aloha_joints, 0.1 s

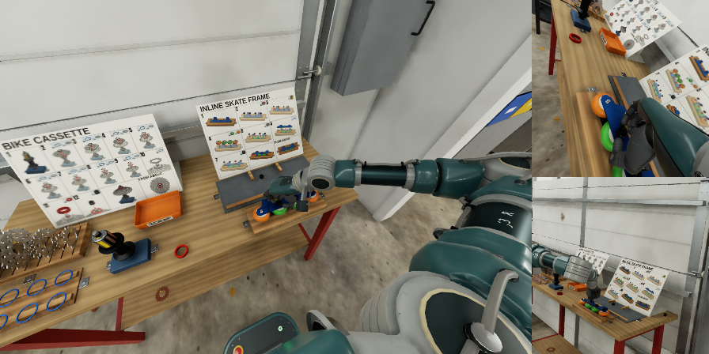R joints 84 80 -105 126 70 -37 9, 424 -209 49, 0 -1 -100, 74 67 -1, 14, tips 17 26 106, 17 67 108, 6 43 73, -10 40 63, -22 40 58. Torso joints 705. Base. Head -23 48. Camera 125 -35 575, 62 -26 -74, -39 -92 0
[1.459, 1.401, -1.832, 2.195, 1.227, -0.653, 0.150, 0.14, 0.017, 0.026, 0.106, 0.017, 0.067, 0.108, 0.006, 0.043, 0.073, -0.010, 0.040, 0.063, -0.022, 0.040, 0.058, 0.705, 0.000, 0.000, 0.000, -0.396, 0.835]

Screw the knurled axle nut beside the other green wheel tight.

[1.492, 1.367, -1.844, 2.085, 1.644, -0.677, -0.451, 0.15, 0.017, 0.027, 0.106, 0.017, 0.067, 0.108, 0.006, 0.043, 0.073, -0.010, 0.040, 0.064, -0.021, 0.040, 0.058, 0.706, 0.000, 0.000, 0.000, -0.394, 0.835]
